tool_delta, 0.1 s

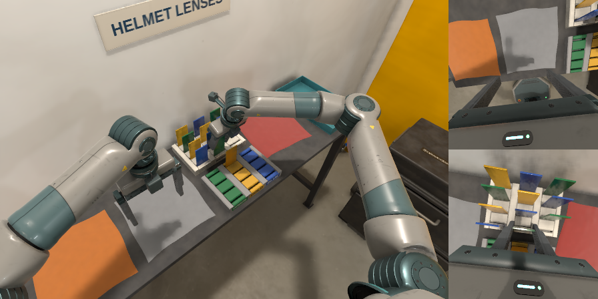R -11 743 673, -21 94 27, 77 0 63, 51. L -170 641 356, 0 100 0, 77 0 64, 128. Base. Camera 829, 1 76 65, 100 -1 0

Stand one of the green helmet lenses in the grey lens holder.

R502500492500500500496 L500500500 B500500500
